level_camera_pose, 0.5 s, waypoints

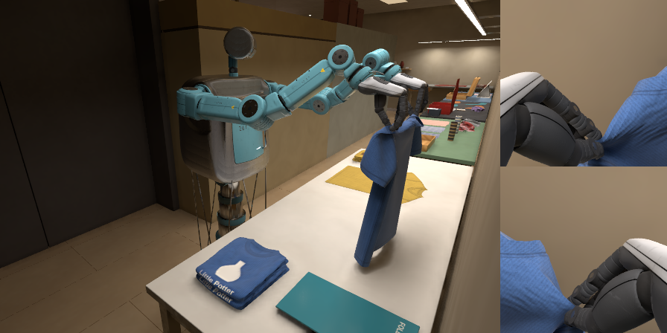R 373 160 741, 20 97 -16, 74 -26 -62, 0, tips 15 36 124, 22 49 125, 3 46 124. L 539 159 942, 20 96 -17, -74 26 61, 0, tips 16 -37 125, 22 -49 125, 5 -45 125. Base. Camera 1413, 0 34 94, 100 1 0
R593540435520597484574474438000t500500500i500500500m500500500 L635540486520596483426526561000t500500500i500500500m500500500 B500500500

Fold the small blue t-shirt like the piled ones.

R595541434522596482574472439001t504533485i496477488m503492495 L636541484522596482426529561000t504466484i495523488m501508495
